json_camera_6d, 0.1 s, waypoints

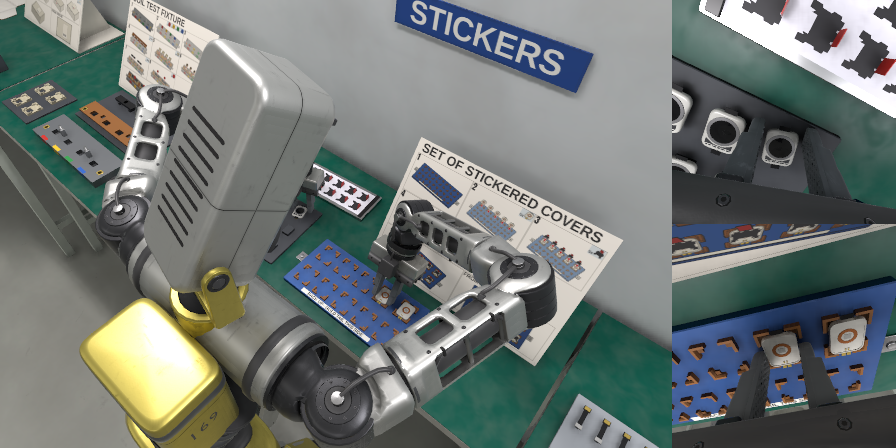R 105 152 1016, -22 80 55, 75 50 -43, 29. L -86 -48 1198, 1 65 76, 92 29 -26, 36. Base. Camera 899, 0 -65 -76
{"right": {"position": [0.105, 0.152, 1.016], "rotation": [0.623, -0.320, 0.714, 0.750, 0.504, -0.428], "gripper": 0.029}, "left": {"position": [-0.086, -0.048, 1.198], "rotation": [0.388, -0.702, 0.598, 0.922, 0.290, -0.258], "gripper": 0.036}, "base": [0.000, 0.000, 0.000]}

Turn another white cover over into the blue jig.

{"right": {"position": [0.105, 0.152, 1.016], "rotation": [0.623, -0.313, 0.717, 0.750, 0.501, -0.433], "gripper": 0.036}, "left": {"position": [-0.086, -0.049, 1.197], "rotation": [0.383, -0.702, 0.600, 0.924, 0.279, -0.263], "gripper": 0.027}, "base": [0.000, 0.000, 0.000]}
